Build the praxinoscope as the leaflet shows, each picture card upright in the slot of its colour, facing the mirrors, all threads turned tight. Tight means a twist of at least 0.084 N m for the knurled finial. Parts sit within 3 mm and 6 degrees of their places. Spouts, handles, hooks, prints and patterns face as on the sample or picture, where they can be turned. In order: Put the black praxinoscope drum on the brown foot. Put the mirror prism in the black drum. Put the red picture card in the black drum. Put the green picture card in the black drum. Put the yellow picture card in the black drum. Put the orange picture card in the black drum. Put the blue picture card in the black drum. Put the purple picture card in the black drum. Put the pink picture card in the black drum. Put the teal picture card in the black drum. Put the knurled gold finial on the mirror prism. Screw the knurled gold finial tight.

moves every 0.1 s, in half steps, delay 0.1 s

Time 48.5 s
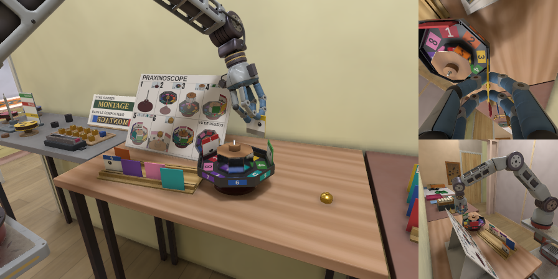C522 R529553419527591470573501568000t519493647i518507647m482506646r482493646e444459383

R500546500
R500542500
R502534501
R502528501499500502500t500511494i500484492m500486493r500514493
R502522501t500504498i500494498m500495498r500505498
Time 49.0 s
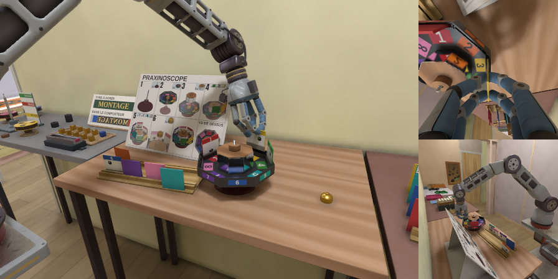C522 R529564419526592470573502568000t519493647i518507647m482506646r482493646e448464385

R500516500499500502500t500499500i500501500m500501500r500499500
R500512500499500502500
R500508500t500499500
Ri500500499m500501500r500499500
Rt500497500i500503500m500503500r500497500
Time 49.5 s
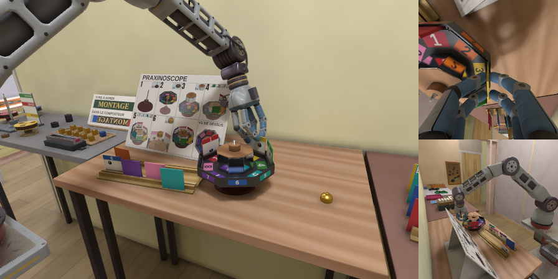C522 R529568419525592469573503568002t519491647i518509647m482508647r482491646e449466386

Rt500493500i500508500m500507500r500493500
Rt500494500i500507500m500506500
Rt500497499i500504500r500496500
Rr500499500
hold
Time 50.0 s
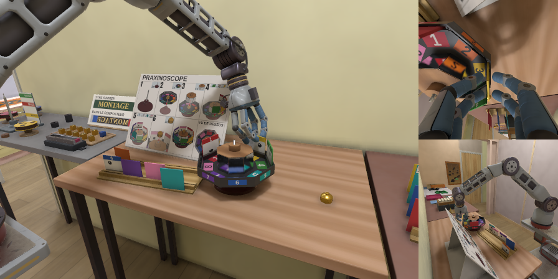C522 R529568419525592469573503568015t519485647i518515647m482515647r482484646e449466386

R500494500
R500484500
R497460501
R495434501
R477428503502498504500
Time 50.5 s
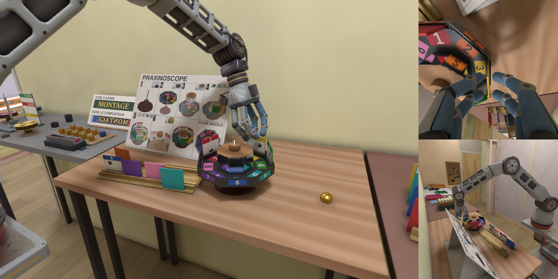C522 R529564419525592469573504568014t519485646i518515647m482515647r482484646e448464385

R452446506507496509500
R419468510509494512500
R391486514510492518500
R373496517513492522500
R370500518515492521500
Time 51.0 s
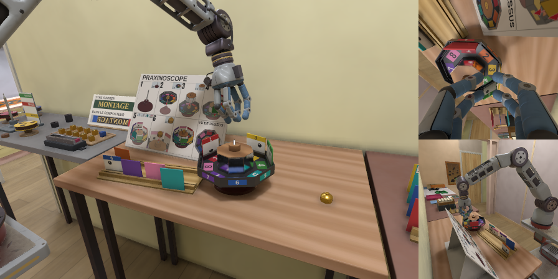C522 R510552422517596476569506572014t519485646i518515647m482515647r482484646e434449379

R368498518517490522500
R369500517517490522500
R369500517517490522500
R369500517517490522500
R368502518517490522500
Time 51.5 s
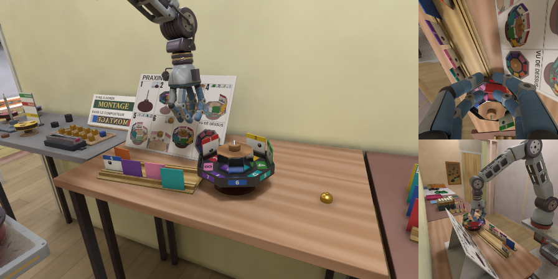C522 R475552427500600491561507579014t519485646i518515647m482515647r482484646e419438372

R368508518518490520500
R368526518518490520500
R368548518518490520500
R376564519517490518500
R390570516516492516500
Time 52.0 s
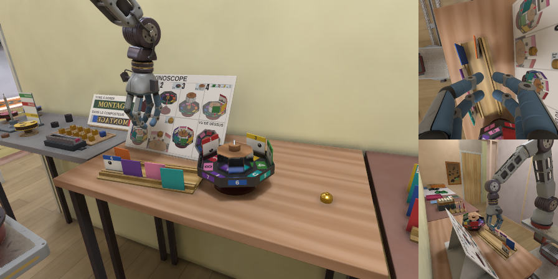C522 R440559431484598506553504585014t519485646i518515647m482515647r482484646e409434371

R417560511513494513500
R450540505509496508500
R477518503
R492508502
hold
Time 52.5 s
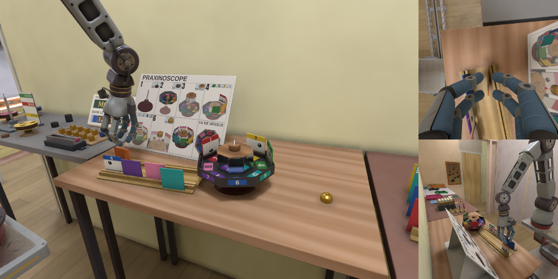C522 R425569433476596513549500587014t519485646i518515647m482515647r482484646e409435374

hold
hold
hold
R500514500
R500530500499498502500
R500542500
